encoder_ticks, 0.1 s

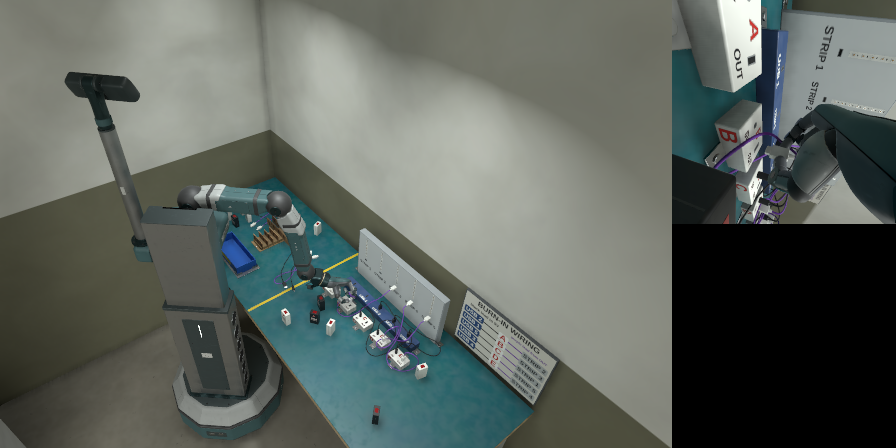R joints 95 79 92 -57 -64, -21 -630 62, -59 -57 -57, 65 -75 7, 4, tips 18 33 107, 19 58 110, 6 45 62. Torso joints 819. Base. Camera -1350 -633 1617, 76 4 -65, 7 -100 1
3131,2948,3092,1404,1319,4,18,33,107,19,58,110,6,45,62,819,0,0,2048

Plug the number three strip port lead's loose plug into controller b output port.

3130,2949,3091,1402,1314,0,19,48,99,21,42,100,6,45,62,819,0,0,2048
